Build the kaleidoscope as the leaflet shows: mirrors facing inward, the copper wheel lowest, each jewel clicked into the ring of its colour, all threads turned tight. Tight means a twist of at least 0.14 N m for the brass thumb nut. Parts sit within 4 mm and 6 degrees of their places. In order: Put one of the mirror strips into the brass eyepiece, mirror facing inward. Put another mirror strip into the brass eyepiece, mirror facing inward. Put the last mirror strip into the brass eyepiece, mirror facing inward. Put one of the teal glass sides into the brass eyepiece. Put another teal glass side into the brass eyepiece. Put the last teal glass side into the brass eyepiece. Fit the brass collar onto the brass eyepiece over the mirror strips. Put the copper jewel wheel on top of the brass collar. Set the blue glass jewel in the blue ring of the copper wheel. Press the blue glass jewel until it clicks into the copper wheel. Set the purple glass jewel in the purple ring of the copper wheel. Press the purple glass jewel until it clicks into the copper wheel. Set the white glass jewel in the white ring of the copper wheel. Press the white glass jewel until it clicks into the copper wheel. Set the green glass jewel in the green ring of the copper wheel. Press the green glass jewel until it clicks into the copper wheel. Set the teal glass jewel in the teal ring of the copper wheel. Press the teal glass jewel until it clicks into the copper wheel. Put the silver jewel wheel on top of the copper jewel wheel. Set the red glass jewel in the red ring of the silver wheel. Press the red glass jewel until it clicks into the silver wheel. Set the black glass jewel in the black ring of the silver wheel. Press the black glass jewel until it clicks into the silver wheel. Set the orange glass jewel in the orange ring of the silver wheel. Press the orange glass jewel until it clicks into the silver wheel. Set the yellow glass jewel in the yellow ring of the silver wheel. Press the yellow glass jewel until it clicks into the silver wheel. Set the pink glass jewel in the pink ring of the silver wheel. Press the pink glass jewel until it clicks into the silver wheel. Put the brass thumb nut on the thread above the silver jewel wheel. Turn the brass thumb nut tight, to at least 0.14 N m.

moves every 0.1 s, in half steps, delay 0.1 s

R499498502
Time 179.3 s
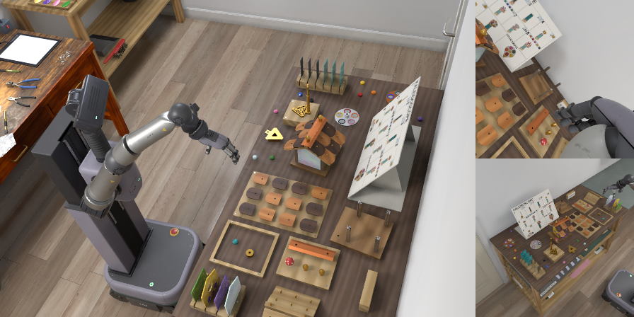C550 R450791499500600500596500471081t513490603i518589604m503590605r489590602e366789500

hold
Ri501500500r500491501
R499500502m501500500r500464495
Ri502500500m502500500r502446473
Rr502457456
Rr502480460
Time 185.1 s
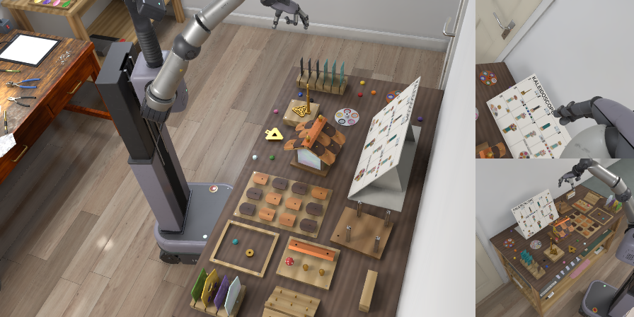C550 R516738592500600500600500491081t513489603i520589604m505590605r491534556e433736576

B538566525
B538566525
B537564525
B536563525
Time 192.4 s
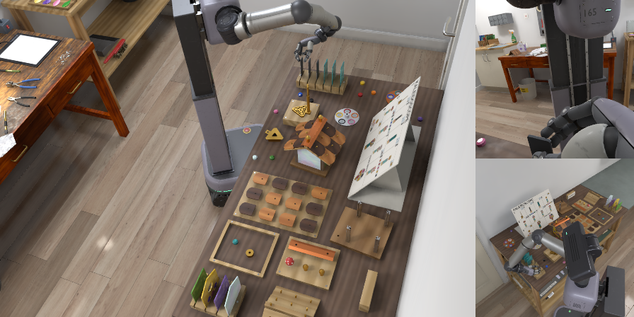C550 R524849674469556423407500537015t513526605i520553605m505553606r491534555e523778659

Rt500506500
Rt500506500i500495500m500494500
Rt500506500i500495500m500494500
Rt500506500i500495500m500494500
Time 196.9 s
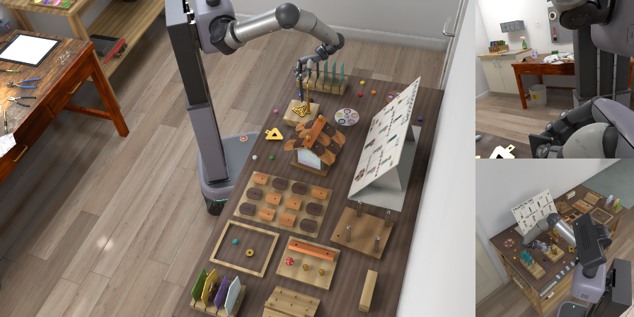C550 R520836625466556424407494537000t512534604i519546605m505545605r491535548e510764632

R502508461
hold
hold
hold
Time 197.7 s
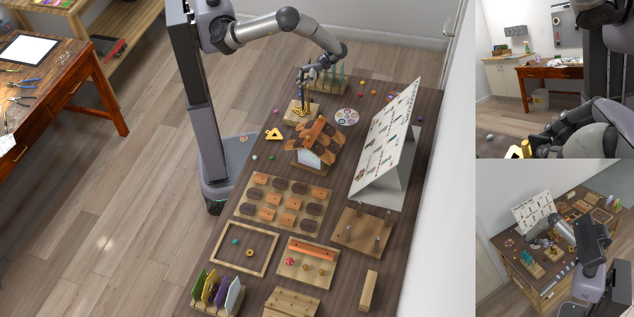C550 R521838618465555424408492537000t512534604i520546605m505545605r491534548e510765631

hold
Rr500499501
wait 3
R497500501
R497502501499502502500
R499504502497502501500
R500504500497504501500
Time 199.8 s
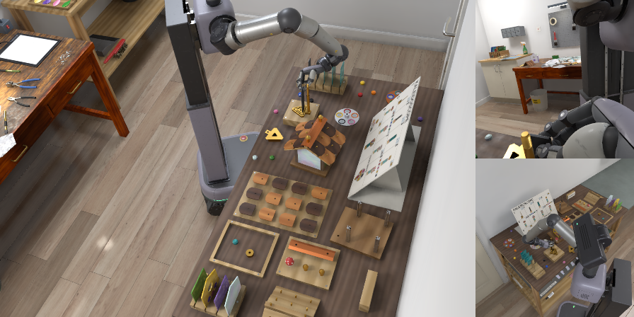C550 R521840618463554424408492539000t513534604i520546605m505545605r491533549e511767631

hold
R497494503
R497490503
hold
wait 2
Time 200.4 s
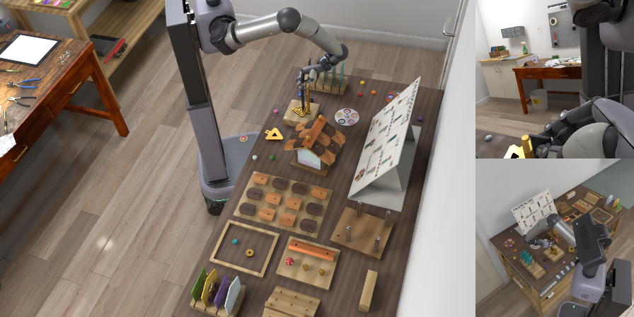C550 R521839618463554424408492539000t513534604i520546605m505545605r491533549e511766631

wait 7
R497500503497498501500
R497500503497496501500
R497502503
R497504503
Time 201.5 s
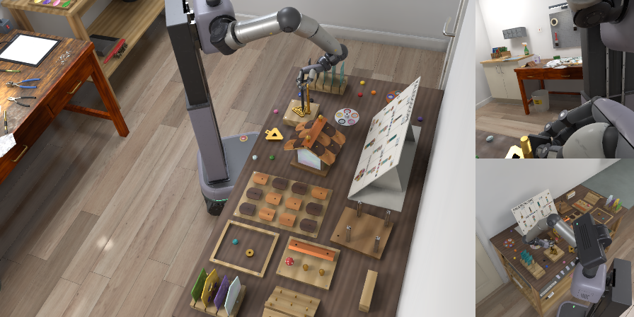C550 R521839618464553423408492538000t513534604i520546605m505545605r491533549e511766632

hold
R499504502
R499504502
R498506504
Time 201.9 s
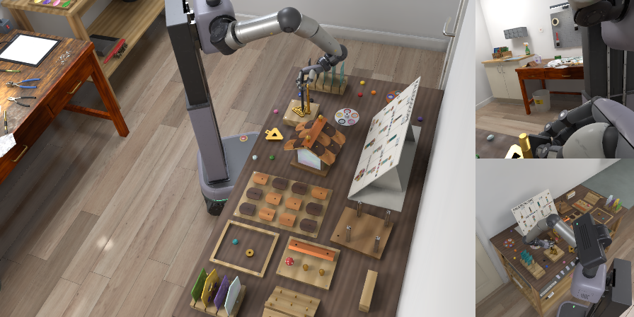C550 R521840618464553423408492538000t513534604i520546605m505545605r491533549e511767632

R498508504
R499510502
R499512502
R499512502
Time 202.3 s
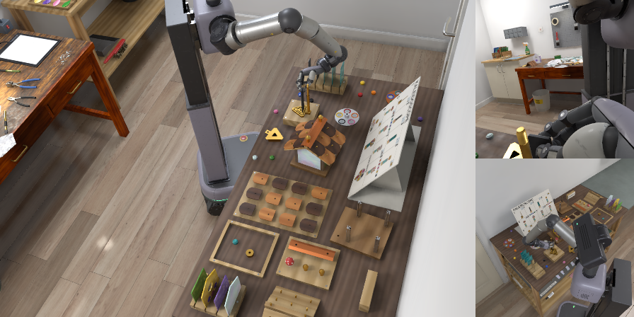C550 R521842618464553423408492538000t513534604i520546605m505545605r491533549e512768632

R498512504
R498512504
R498512504
R499514502
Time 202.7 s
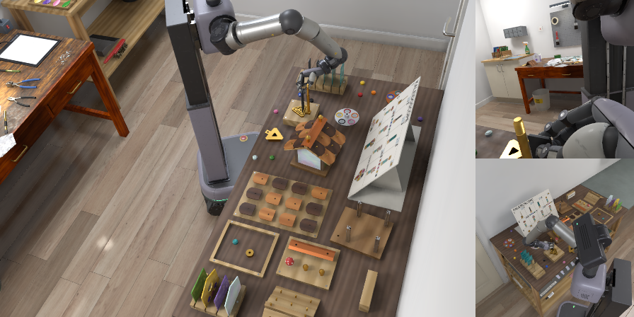C550 R521844618464553423408492538000t513534604i520546605m505545605r491533549e513770633

R499514502
R499512502
R497512501
R497512501
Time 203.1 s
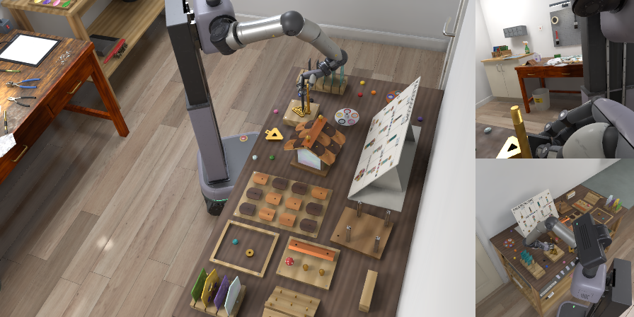C550 R521847618464553423408492538000t513534604i520546605m505545605r491533549e513772633

R497512501
R499510502
hold
hold
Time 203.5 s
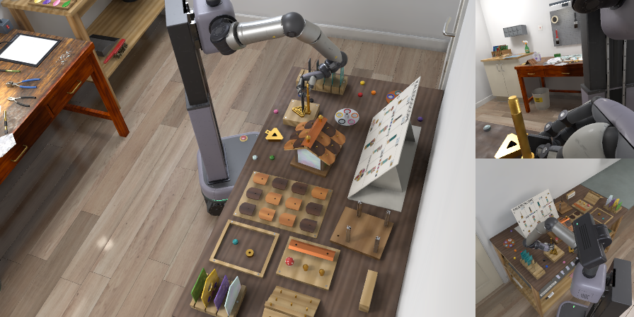C550 R521849618464553423408492538000t513534604i520546605m505545605r491533549e514773633

hold
Rt500509497i499496499m500495498r500499500
Rt500503499i500499499m500498499
Rt500499500i500501500m500501500r500501500
Rt500498500i500502500m500502500r500501500
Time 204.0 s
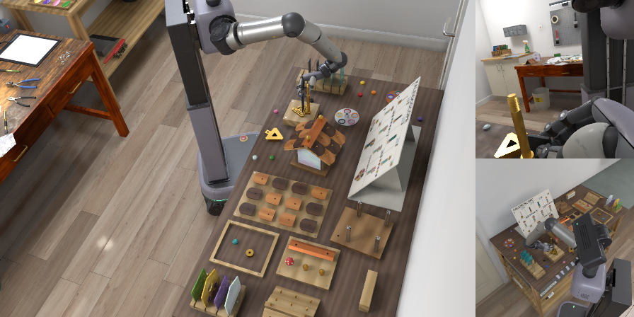C550 R521849618464553423408492538000t513533605i521546605m505545606r491533549e514773633

Rt500497500i500503500m500503500
Rt500496500i500504500m500504500
Rt500495500i500505500m500505500r500500503
Rt500496500m500504500r500500504
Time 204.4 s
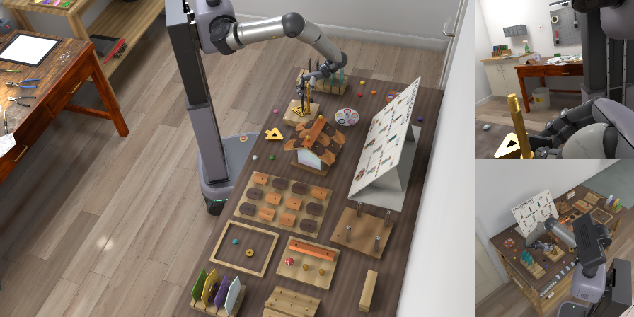C550 R521849618464553423408492538006t513530605i521549605m505548606r491534549e514773633

Rt500496500r500500505
Rt500496500r500500504
Rt500496501
Rt500495501
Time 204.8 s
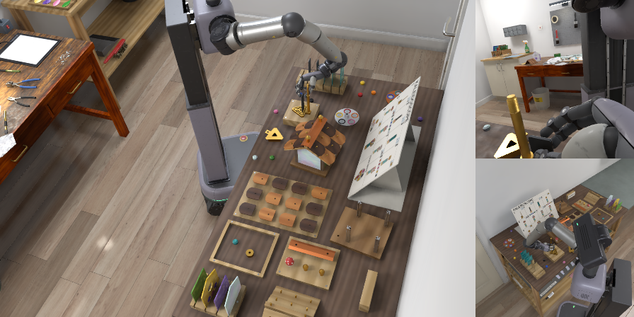C550 R521849618464553423408492538011t512528604i520553605m505552606r491533554e514773633

R499494502
R499472502503500499500r500500501
R501444507508500497500
R515424526525502489500t501496501
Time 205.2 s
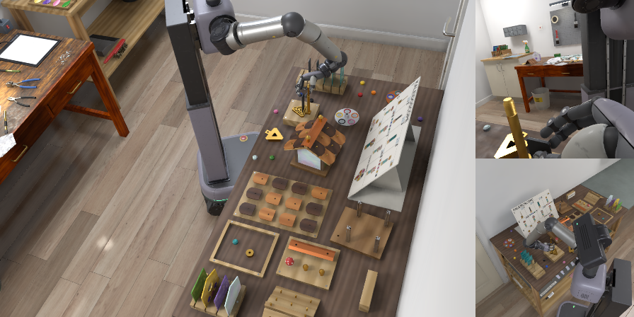C550 R521847618464553423408492538014t512526604i520553605m505552606r491533555e513770632

R527420549545502478500t501498500
R536428566563502471500t500501500
R540440572572502466500
R543450571574502465500t500502500
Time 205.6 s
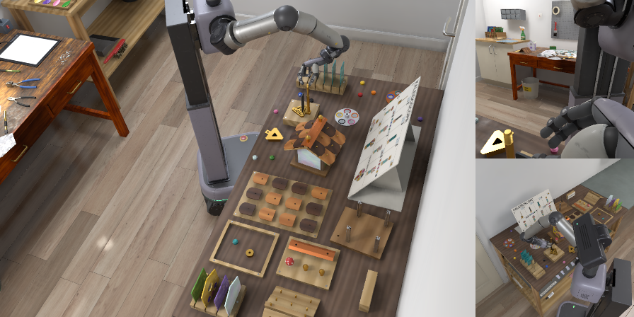C550 R525836625470572437407494537016t513524605i520553605m505552606r491533556e508761628

R542456569573504464500
R540460568567504466500
R537464564559504469500
R533468558548502475500
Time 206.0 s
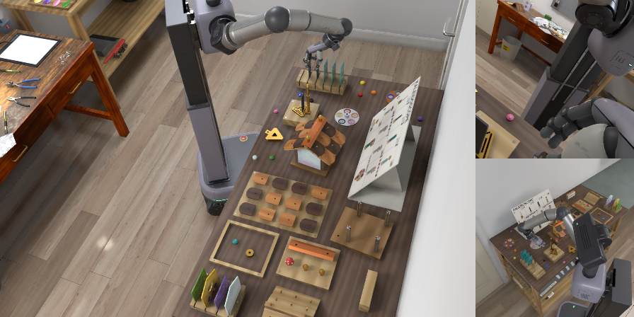C550 R534828640489597479407498537014t513526605i520553605m505552606r491533556e500757618

R528474550537502481500
R520482535523500488500
R509490519511500494500
hold
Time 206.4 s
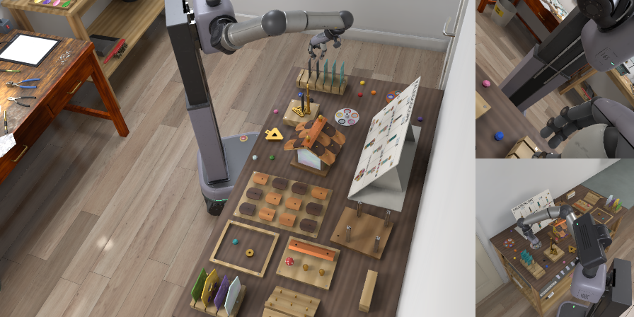C550 R539825648500600499407500537014t513526605i520553605m505552606r491533556e499757616

hold
hold
B497499500
B486497500
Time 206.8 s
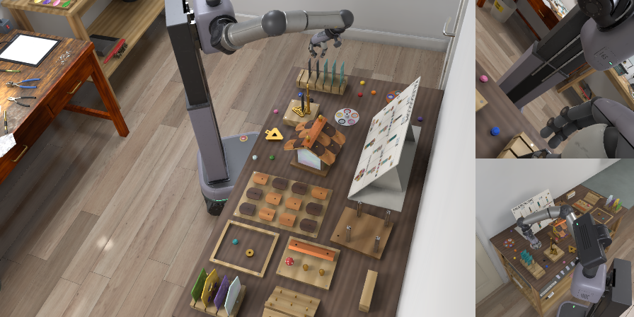C550 R539824648500600500407500537014t513526605i520553605m505552606r491533556e499757616

B470493500
B456490500
B450488500
B451488500
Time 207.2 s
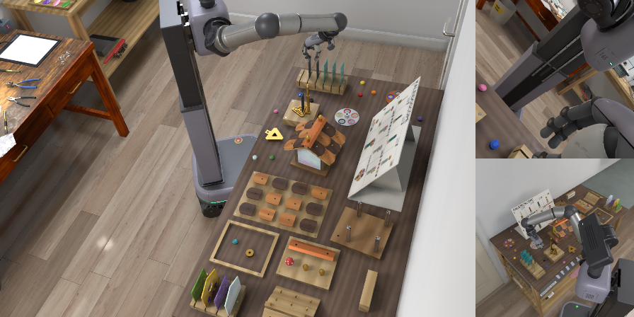C550 R526824643500600500407500537014t513526605i520553605m505552606r491533556e482757609

B459490500
B473494500
B489497500
hold
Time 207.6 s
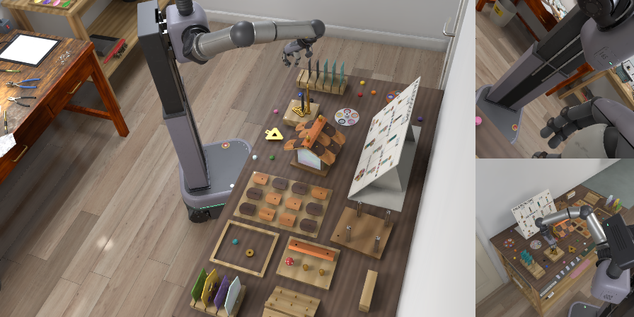C550 R511824637500600500407500537014t513526605i520553605m505552606r491533556e471757605

hold
hold
hold
hold
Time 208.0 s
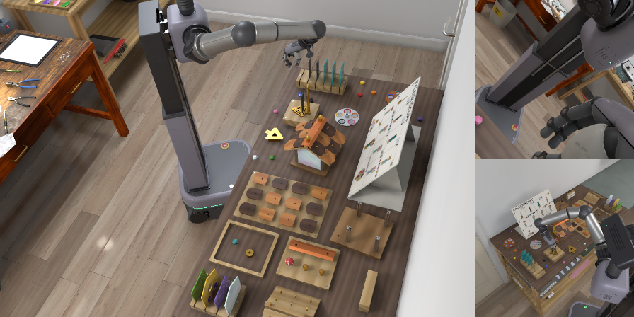C550 R513825638500600500407500537014t513526605i520553605m505552606r491533556e471757605

hold
hold
hold
R499504502
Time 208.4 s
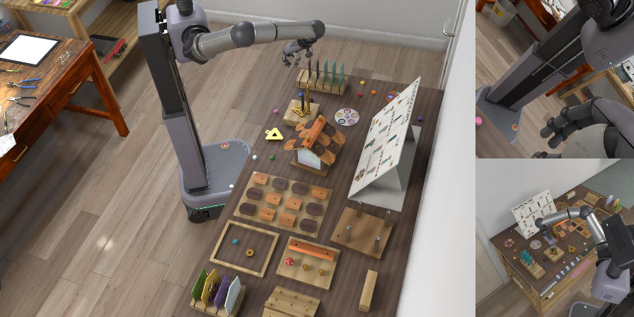C550 R512824637500600500407500537014t513526605i520553605m505552606r491533556e471757605

R497516501e500518500
R497534501e500536500
R497552501e500552500
R499564502e503560499
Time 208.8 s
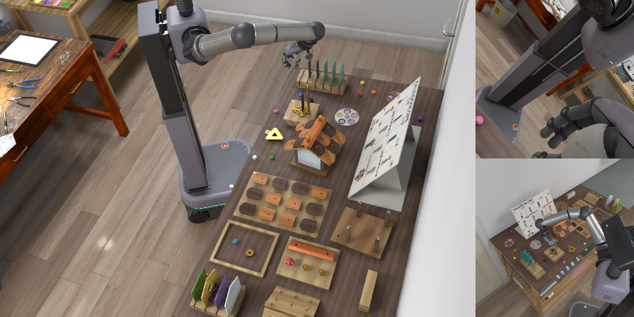C550 R512827637500600500407500537014t513526605i520553605m505552606r491533556e471760605

R499562502e503558499
R498556504e503554499
R498546504e500548500
R497540503e498546499
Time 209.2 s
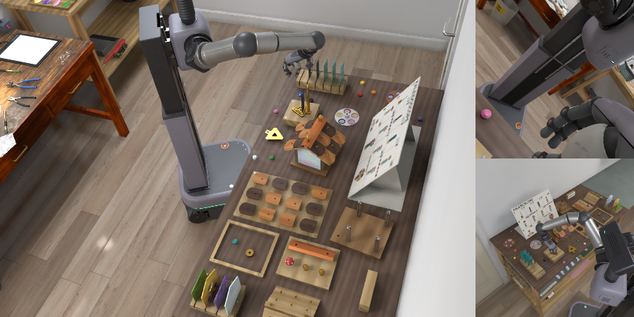C550 R512838637500600500407500537014t513526605i520553605m505552606r491533556e472769605

R497528501e496540500
hold
hold
hold
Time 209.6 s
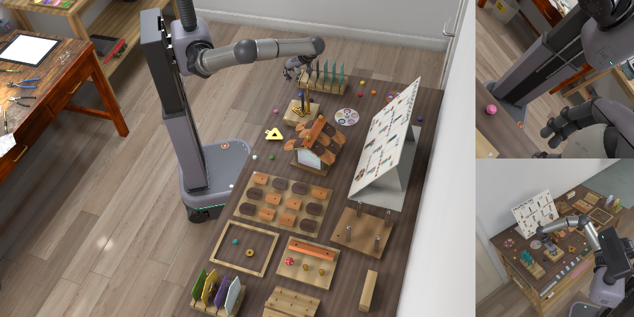C550 R512844637500600500407500537014t513526605i520553605m505552606r491533556e471776605

hold
hold
R512494523
R527488547
R544480574
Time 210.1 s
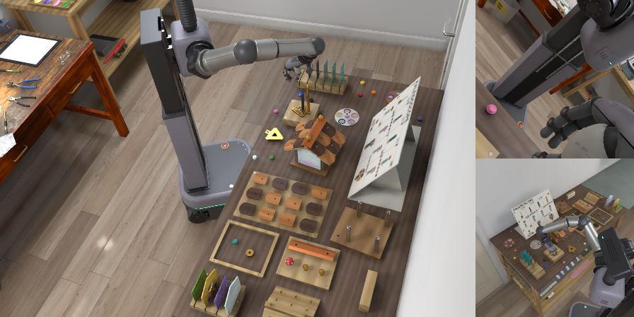C550 R512843638500600500407500537014t513526605i520553605m505552606r491533556e472776605

R553476589
R558476597
R558478597
R552484591
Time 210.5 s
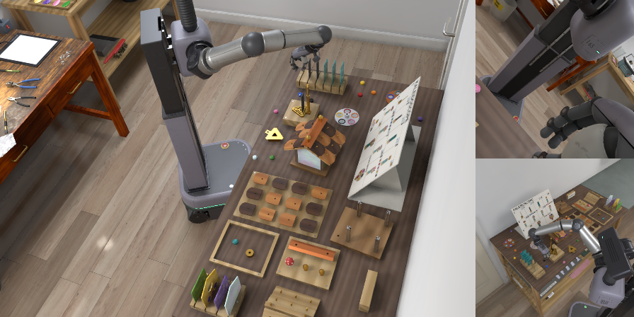C550 R522839653500600500407500537014t513526605i520553605m505552606r491533556e481779622

R546492579
R534504563
R524516545
R513516525
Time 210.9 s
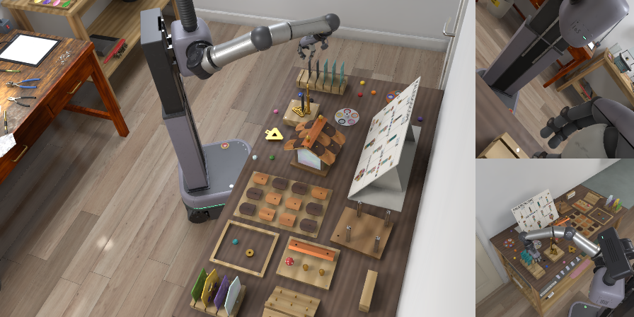C550 R530838665500600500407500537014t513526605i520553605m505552606r491533556e485784632

hold
hold
R497498501
hold
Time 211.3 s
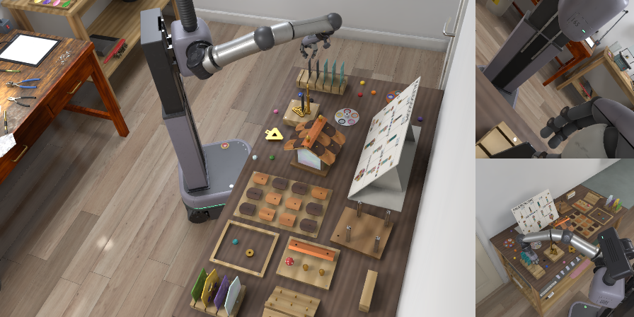C550 R531840668500600500407500537014t513526605i520553605m505552606r491533556e487787636

hold
R497514501
R498530499
R498538499
R498534499
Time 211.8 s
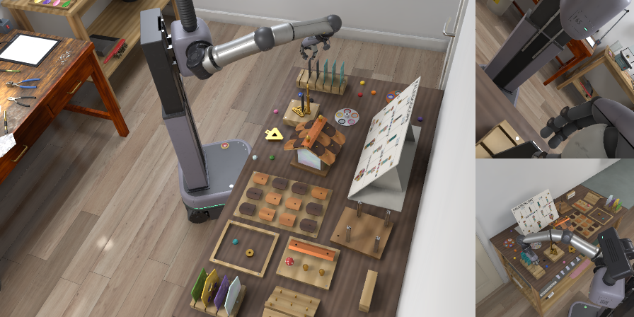C550 R531843668500600500407500537014t513526605i520553605m505552606r491533556e487788636

R497522501
hold
hold
hold
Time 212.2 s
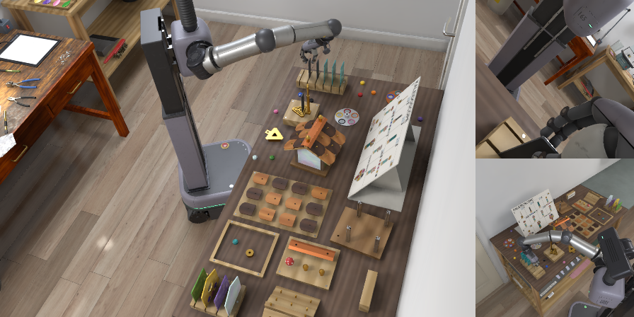C550 R531847668500600500407500537014t513526605i520553605m505552606r491533556e488790635

Rt500505500i499495500m501495500
Rt500506500
Rt500506500i500494500m500494500
Rt500506500i500494500m500494500
Rt500506500i500494500m500494500
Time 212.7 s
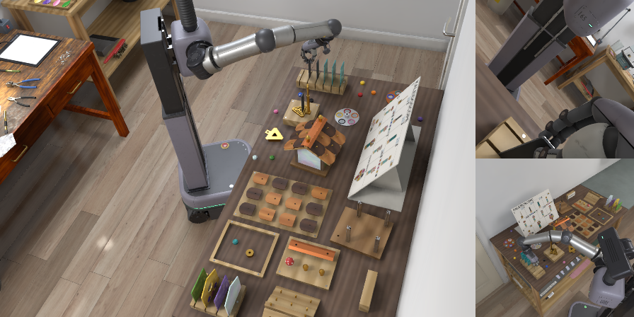C550 R531847668500600500407500537002t513532605i520547606m505546606r491533556e488790635

Rt500503499i500498499m500498499
Rt500507497i499498498m499497498r500501499
Rt501512495i499496498m499496497r500500497
R497494501t501512495i499496498m499495497
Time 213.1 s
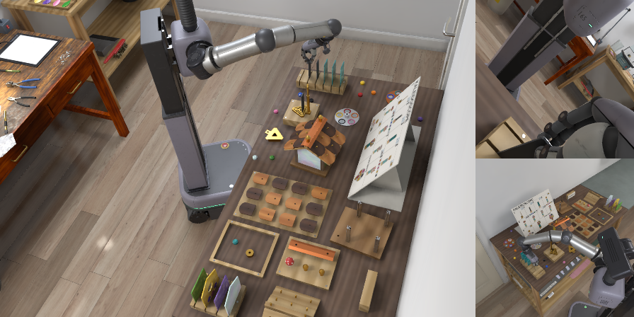C550 R531847668500600500407500537000t513533605i520545605m505545606r491534555e488790635

R497474501t501512496i499494498m500494497r500500498
R498448499501504498500r500500498
R497422492501516498500i498494498r500500498
R494408480500532500500r500500498
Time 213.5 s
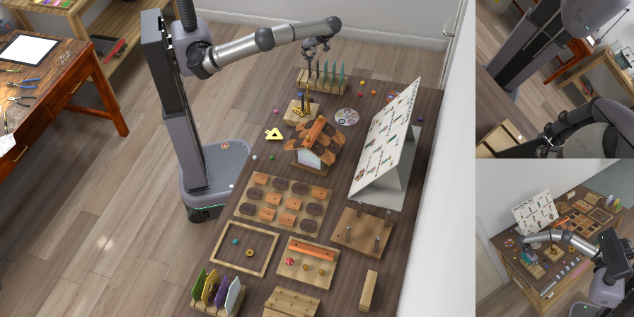C550 R532841667500600500408500540000t513534605i520545605m506545606r491534552e487787635

R491412461500556500500
R491426446500574500500r500500498
R490442439500586500500
R489450436502590501500
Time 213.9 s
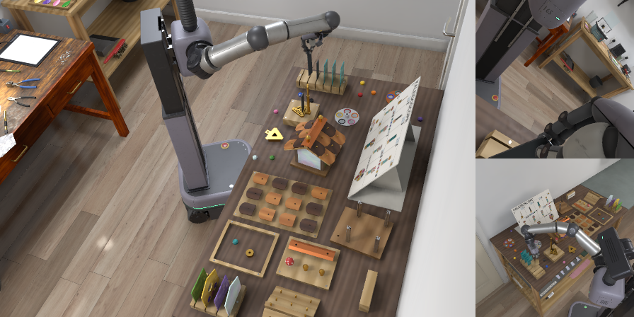C550 R531829661501600500425501566000t513534605i520545605m506545606r491534550e482779626

R491456441502590501500r500501498
R494458443500590500500
R499460447500590500500
R506460450500590500500
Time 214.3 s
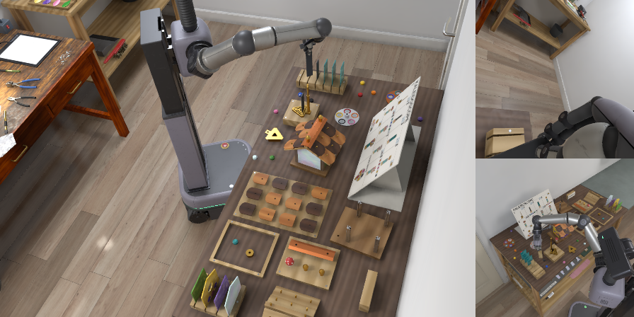C550 R530820649500600500476500597000t513534605i520545605m506545606r491535548e468769608

R512462453500590500500r500501499
R517462457500590500500
R524462460500590500500
R529462463500590500500
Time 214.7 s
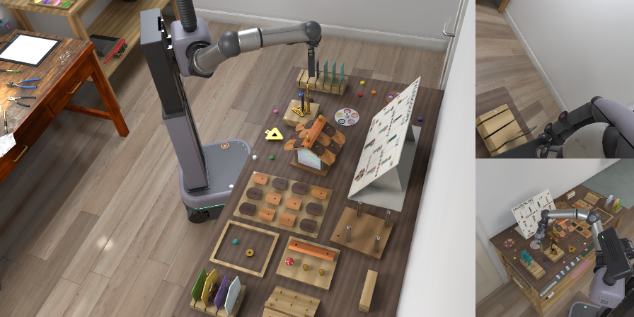C550 R532815642500600500523500597000t513534605i520545605m506545606r491536547e459765603

R534462467500590500500
R539462471500588500500
R543464473500590500500
R547472473500590500500
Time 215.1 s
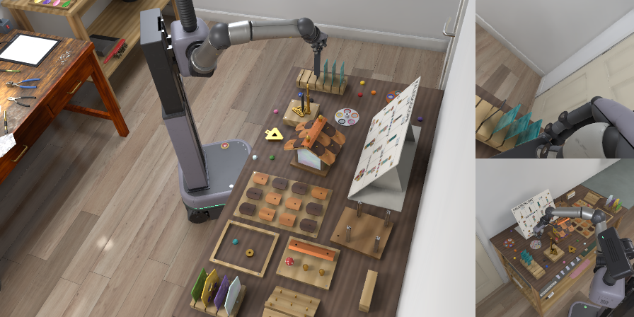C550 R538809636500600500569500573000t513534605i520545605m506545606r491536547e452758607

R551488472498590499500
R551506474498590499500
R545532478498590499500
R533552484501588498500
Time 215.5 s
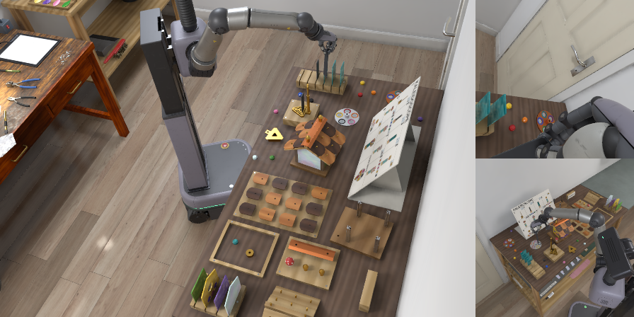C550 R548809630499600500598501521000t513534605i520545605m506545606r491536547e453751625

R522562490501580498500
R513564495499572497500
R505562498498560499500
R503556499498548499500
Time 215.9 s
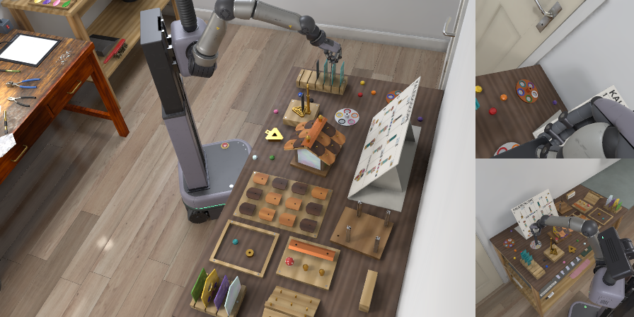C550 R551820629500600500597500477000t513534605i520545605m506545606r491536547e458753644

R500536500500532500500
R499518502
hold
hold
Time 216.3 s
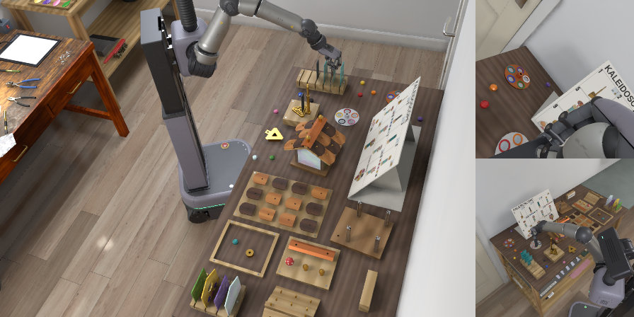C550 R551824629500600500593500463000t513534605i520545605m506545606r491536547e460755650

R497498501
hold
B500502498
B501507493
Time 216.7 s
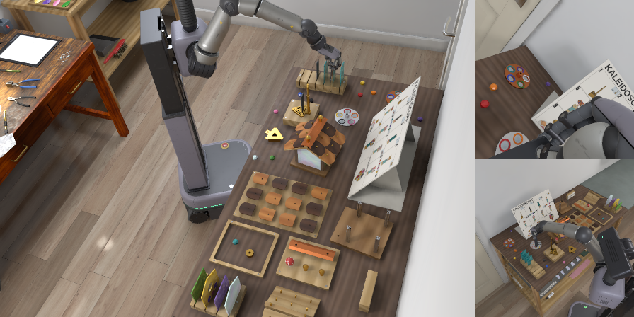C550 R551825628500600500593500463000t513534605i520545605m506545606r491536547e460755650

B503514486
Ri499495498m499493496r500501500 B504522478
B505529470
B507536463
